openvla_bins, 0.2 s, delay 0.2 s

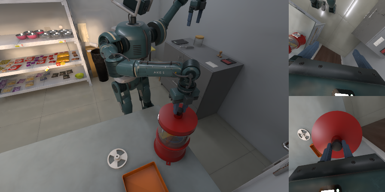R 161 65 607, -2 75 66, 97 -16 20, 32. L 322 -483 870, -2 75 66, 70 -46 54, 110. Base. Camera 775, 1 -75 -66

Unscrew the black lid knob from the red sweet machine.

128 128 128 129 67 74 1 128 128 128 128 128 128 255 128 128 128
